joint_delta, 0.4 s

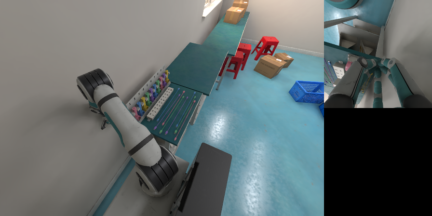R joints 19 57 91 -30 32 43, 595 -250 114, -2 -28 -96, 81 -56 15, 10, tips 0 -13 147, 12 -4 147, 8 11 147, -8 11 147, -12 -4 147. Torso joints 851. Base. Head -62 50. Camera -20 117 993, 30 -57 -76, -88 -47 0

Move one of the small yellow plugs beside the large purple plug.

R560616383495479448499t500501499i500500499m499499500r501499500l500500499
